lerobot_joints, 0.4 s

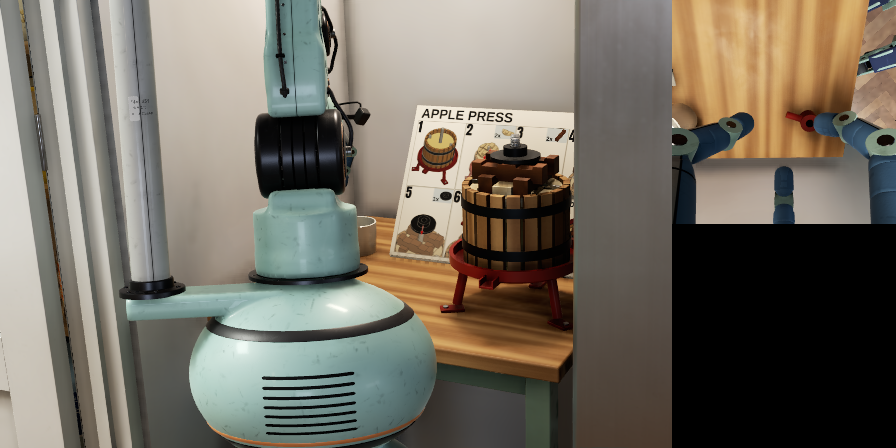R joints 1 4 127 -4 42 -119, 324 -18 920, -6 -5 -100, -52 85 -1, 58, tips 0 -37 147, 32 19 147, -32 18 147. Torso joints 218. Base. Camera -1533 -68 1423, 95 2 -30, 0 -100 -6
{"j1.pos": 0.9, "j2.pos": 4.2, "j3.pos": 126.9, "j4.pos": -4.1, "j5.pos": 42.5, "j6.pos": -119.3, "grip.pos": 41, "thumb_x.pos": 0.0, "thumb_y.pos": -37.1, "thumb_z.pos": 147.1, "index_x.pos": 31.8, "index_y.pos": 18.6, "index_z.pos": 146.9, "middle_x.pos": -31.7, "middle_y.pos": 18.2, "middle_z.pos": 146.8, "t1.pos": 218.2, "forward.pos": 0.0, "left.pos": 0.0, "turn_left.pos": 0.0}

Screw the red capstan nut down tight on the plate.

{"j1.pos": -8.7, "j2.pos": 14.1, "j3.pos": 131.4, "j4.pos": -8.3, "j5.pos": 28.9, "j6.pos": -136.5, "grip.pos": 41, "thumb_x.pos": 0.0, "thumb_y.pos": -37.2, "thumb_z.pos": 147.1, "index_x.pos": 32.0, "index_y.pos": 18.9, "index_z.pos": 146.8, "middle_x.pos": -31.8, "middle_y.pos": 18.2, "middle_z.pos": 146.8, "t1.pos": 218.2, "forward.pos": -0.3, "left.pos": 0.0, "turn_left.pos": 0.0}
